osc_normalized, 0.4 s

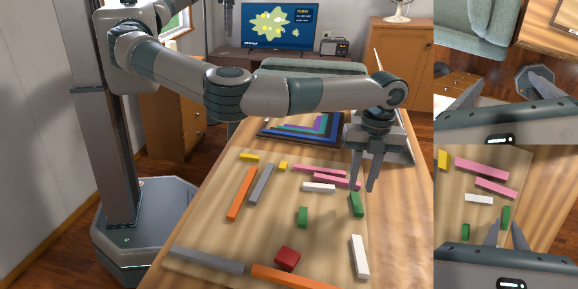R 676 -585 78, 0 0 -100, 96 -28 0, 30. L 433 359 293, 0 0 -100, 0 -100 0, 128. Base. Camera 276 -1203 595, 5 86 -51, 100 -7 -3

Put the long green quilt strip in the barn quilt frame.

[0.006, 0.001, -0.152, 0.014, 0.000, 0.014, 0.53, 0.000, 0.000, 0.000, 0.000, 0.000, 0.000, -1.00, 0.000, 0.000, 0.000]
